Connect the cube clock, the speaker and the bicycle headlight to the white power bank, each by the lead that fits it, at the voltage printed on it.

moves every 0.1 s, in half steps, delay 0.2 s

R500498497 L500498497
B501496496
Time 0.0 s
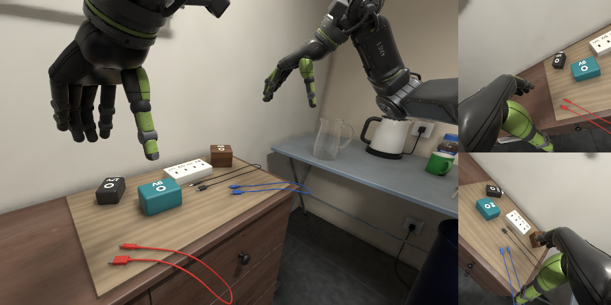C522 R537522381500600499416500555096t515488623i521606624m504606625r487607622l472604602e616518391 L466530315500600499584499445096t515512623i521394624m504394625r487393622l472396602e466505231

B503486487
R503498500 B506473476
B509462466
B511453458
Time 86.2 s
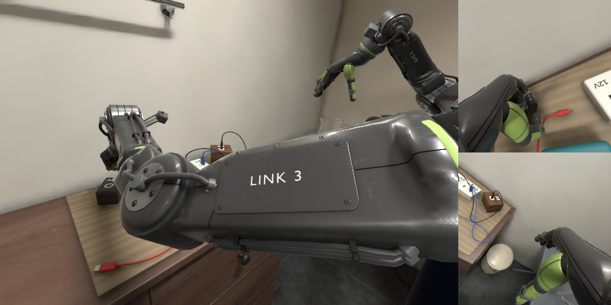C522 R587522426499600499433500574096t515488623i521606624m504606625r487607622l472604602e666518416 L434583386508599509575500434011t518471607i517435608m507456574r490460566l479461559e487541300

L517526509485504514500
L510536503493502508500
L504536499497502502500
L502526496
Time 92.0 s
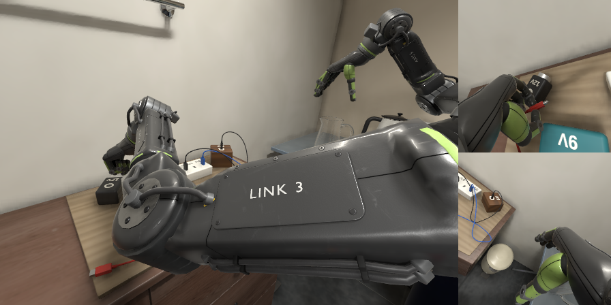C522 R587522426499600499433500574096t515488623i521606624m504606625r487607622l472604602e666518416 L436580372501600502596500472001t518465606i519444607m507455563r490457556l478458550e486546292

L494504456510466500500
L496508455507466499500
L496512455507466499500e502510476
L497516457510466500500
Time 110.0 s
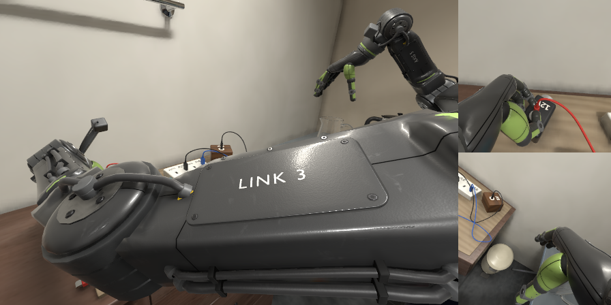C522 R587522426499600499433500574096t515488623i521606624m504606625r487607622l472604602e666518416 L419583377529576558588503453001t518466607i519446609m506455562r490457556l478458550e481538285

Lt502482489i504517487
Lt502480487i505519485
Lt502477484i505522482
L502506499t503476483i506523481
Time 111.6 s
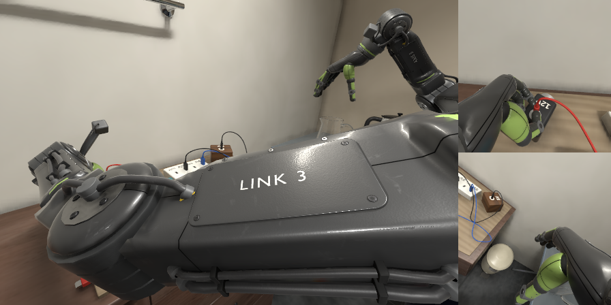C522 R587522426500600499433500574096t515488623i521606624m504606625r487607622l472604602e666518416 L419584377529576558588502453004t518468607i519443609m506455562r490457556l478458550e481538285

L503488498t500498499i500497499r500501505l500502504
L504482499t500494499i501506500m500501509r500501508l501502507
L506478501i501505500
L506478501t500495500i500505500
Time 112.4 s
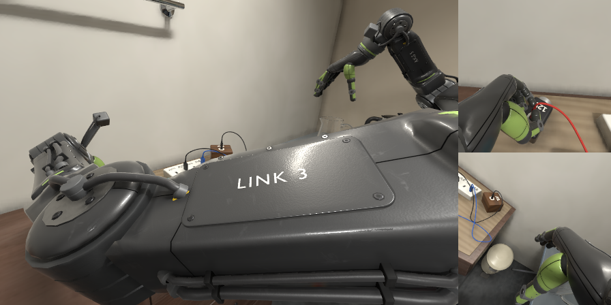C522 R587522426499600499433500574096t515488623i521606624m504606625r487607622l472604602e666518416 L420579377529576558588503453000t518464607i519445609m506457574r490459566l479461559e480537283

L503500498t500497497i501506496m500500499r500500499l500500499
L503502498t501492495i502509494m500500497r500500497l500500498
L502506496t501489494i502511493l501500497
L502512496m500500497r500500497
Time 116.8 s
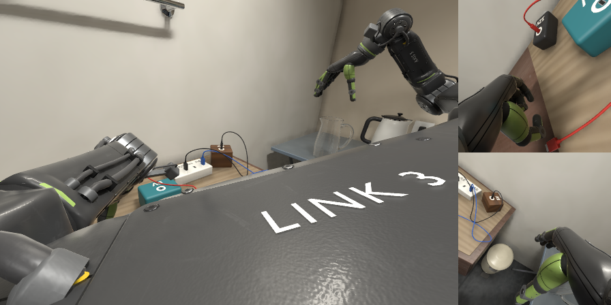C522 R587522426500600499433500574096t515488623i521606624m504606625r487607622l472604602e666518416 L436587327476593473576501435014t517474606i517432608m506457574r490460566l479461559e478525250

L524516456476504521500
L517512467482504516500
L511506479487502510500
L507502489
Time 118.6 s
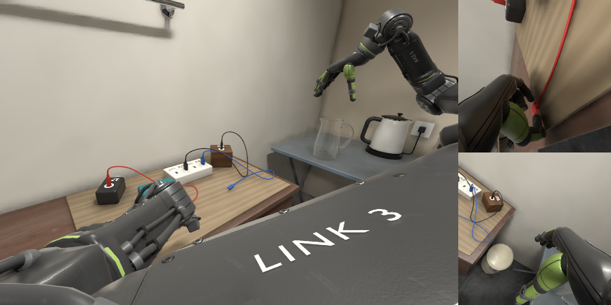C522 R587522426499600499433500574096t515488623i521606624m504606625r487607622l472604602e666518416 L441598314459577451576500435014t517474606i517432608m506457574r490460566l479461559e480530250

hold
Lt502496501i501505500
hold
Lt501496501i500505500
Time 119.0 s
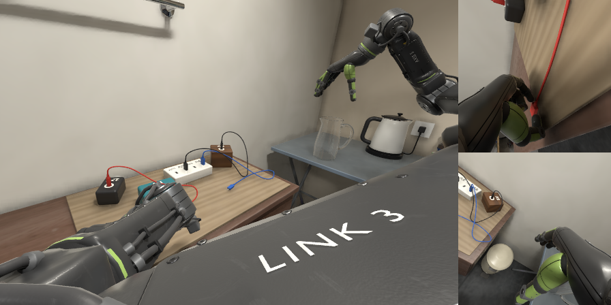C522 R587522426499600499433500574096t515488623i521606624m504606625r487607622l472604602e666518416 L441599314459577452576500435014t516473606i517432608m506457574r490460566l479461559e480531250

Li500505500
Lt501498500i501505500
Lt502498500i501505500
Lt501497500i500503500
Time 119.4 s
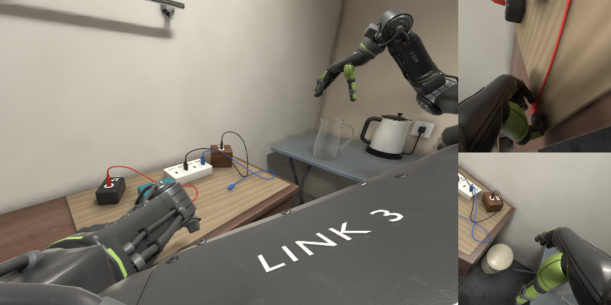C522 R587522426499600499433500574096t515488623i521606624m504606625r487607622l472604602e666518416 L441598314458577452576500435008t516470606i518437608m506457574r490460566l479461559e480531250

Lt502493497i502508496m500500499r500499499l500500499
L502504496t503484492i504516490m500500497r500500497l500500497
Lt504477486i505522484l501500497
Lm500500497r500500497
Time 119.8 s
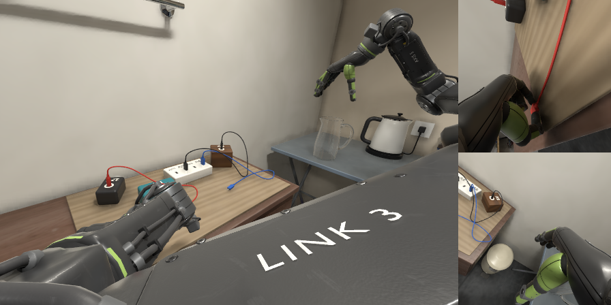C522 R587522426499600499433500574096t515488623i521606624m504606625r487607622l472604602e666518416 L441598314458577452576500435005t516468606i518440608m506457574r490460566l479461559e480531250

L500498497t504476486i505523484m500500497r500500497l501499498
L500492497m500500497l501499498
L500480497m500500497r500500497l500499498
L502470499t503480488i504520487m500500497l500500498e496482495
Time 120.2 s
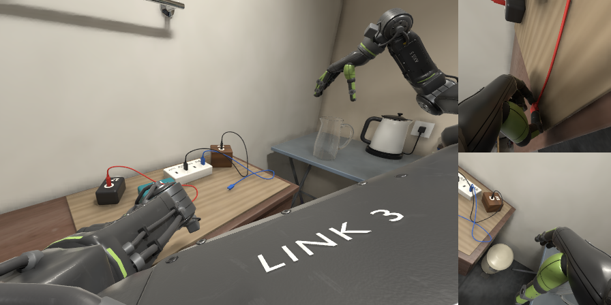C522 R587522426499600499433500574096t515488623i521606624m504606625r487607622l472604602e666518416 L441598314459577452576500435004t517467606i519440608m506457569r490460561l479460555e480530250

L502468499t502484491i503517490m500500497r500499497l500500498
L502472499t501489494i502513493m500500497r500499497l500499498
L502484499i502512493m500500497l500499498
Lm500499498r500499498
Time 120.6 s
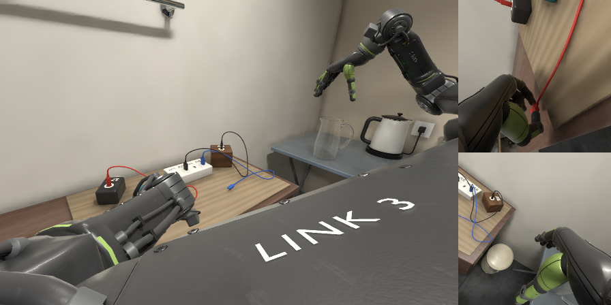C522 R587522426499600499433500574096t515488623i521606624m504606625r487607622l472604602e666518416 L441593314458577452576500435004t517467607i518441608m506457566r490460559l479460553e479528249

hold
hold
Lm500499499r499498499l500499500
hold
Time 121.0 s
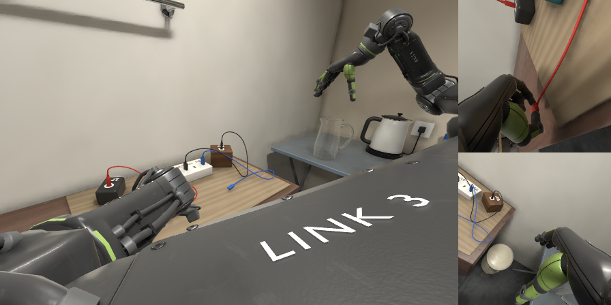C522 R587522426499600499433500574096t515488623i521606624m504606625r487607622l472604602e666518416 L441592314459577452576499435004t517467606i518441608m506456563r490459556l478459551e479527248

L505490504502500499500
L509480511506500495500
L514462525510502490500
L525446539516502485500
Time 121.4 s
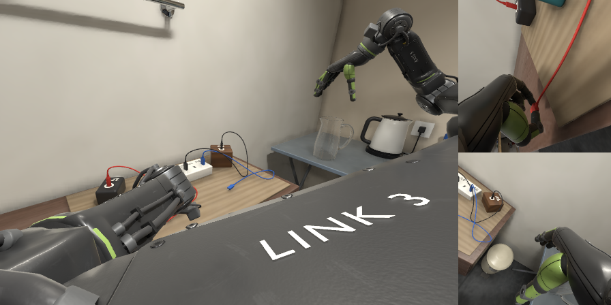C522 R587522426499600499433500574096t515488623i521606624m504606625r487607622l472604602e666518416 L442590314459578452576500435004t517467606i518441608m506455562r490457556l478458551e479527248

L535436549522500480500
L543434555526500478500
L548436559527502476500
L551444559527502476500
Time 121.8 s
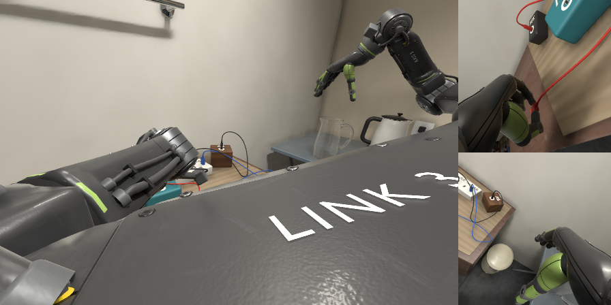C522 R587522426500600499433500574096t515488623i521606624m504606625r487607622l472604602e666518416 L449577326471590467575499434004t517467606i518441608m506455562r490457556l478458551e478523249

L554448560527502476500e493488518
L554454560526502478500e493490521
L553458562527502476500e494496525
L552464564527502476500e495502526
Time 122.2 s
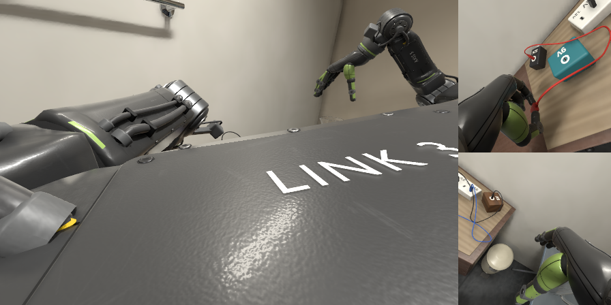C522 R587522426499600499433500574096t515488623i521606624m504606625r487607622l472604602e666518416 L461567340488598486574500433004t517467606i518441608m506455562r490457556l478458551e477521254

L546468563527500476500t502489494i503513492e496504531
L542472564527500476500t501490494i502512493
L534478567528502478500i502512493
L525486569530502477500
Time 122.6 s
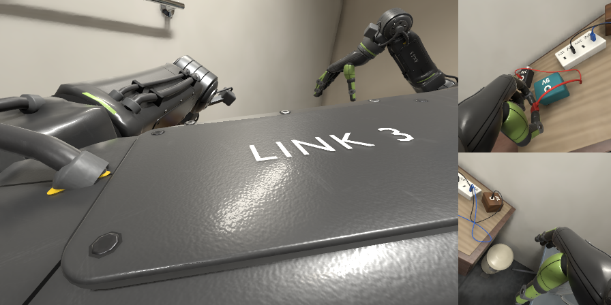C522 R587522426499600499433500574096t515488623i521606624m504606625r487607622l472604602e666518416 L473560356506600507573500432004t517467606i519440608m506455562r490457556l478458551e476522260

L514494570529502475500t502489494i503513493
L504504570527500476500t502486493i504516491
L494510573528500478500t502484491i503518489
L481514573528502478500t502481489i503520487
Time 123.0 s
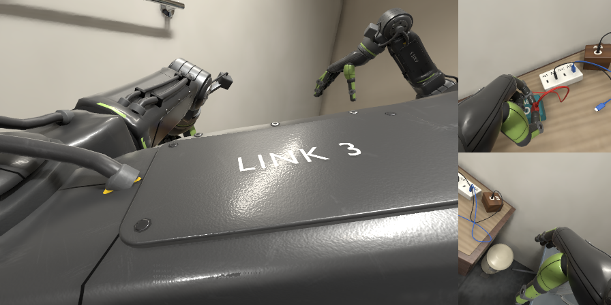C522 R587522426499600499433500574096t515488623i521606624m504606625r487607622l472604602e666518416 L477558371522594525573501431004t517467606i520441608m506455562r490457556l478458551e476525265

L466518574528502478500t503479486i505521485
L456524574527500476500t503476485i505523483e511528547
L450532572526500478500e514530555
L446538567525500480500e521536562
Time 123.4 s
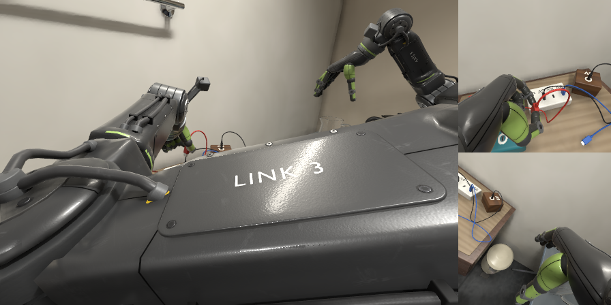C522 R587522426499600499433500574096t515488623i521606624m504606625r487607622l472604602e666518416 L471562391540580545573502431005t517467607i518441608m506455562r490457556l478458551e478533276

L453542554522498486500e524536560
L464540538515498491500
L478542520508498494500
L491540505
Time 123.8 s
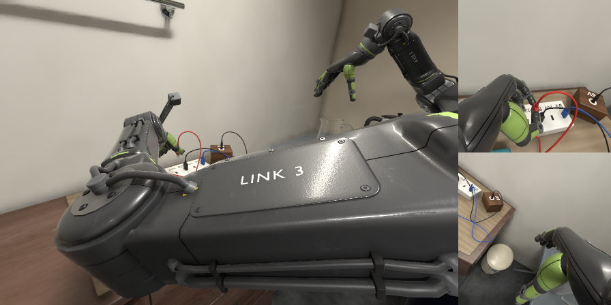C522 R587522426499600499433500574096t515488623i521606624m504606625r487607622l472604602e666518416 L462569403549568555573503432005t517467607i518440609m506455562r490457556l478458551e482539286

L499538498503500500500
L500534497t503480487i504520486
L500528497t502484490i503517489m500499499r500499499l500500499
L500518497t501489493i502513492
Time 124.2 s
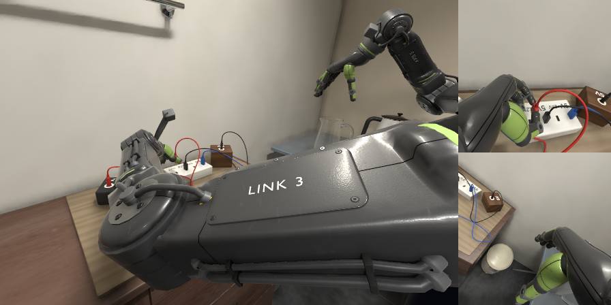C522 R587522426499600499433500574096t515488623i521606624m504606625r487607622l472604602e666518416 L460578405550565557573504432005t517467607i518440609m506455562r490457556l478458551e485544291

L502510499t502489494i502512493
L500502497m500501500
L500498497
hold
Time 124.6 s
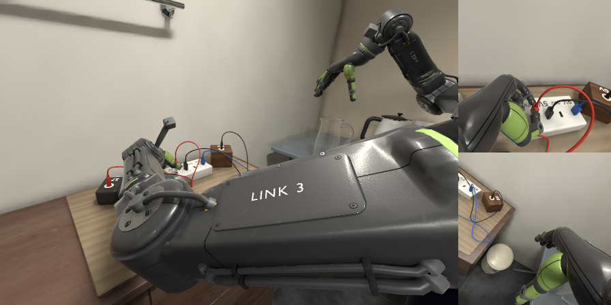C522 R587522426499600499433500574096t515488623i521606624m504606625r487607622l472604602e666518416 L460582405550565557573504432005t517467607i518440609m506454561r490456555l478458550e487547292

hold
Lm500500501r500501501l501500501
hold
L500496497
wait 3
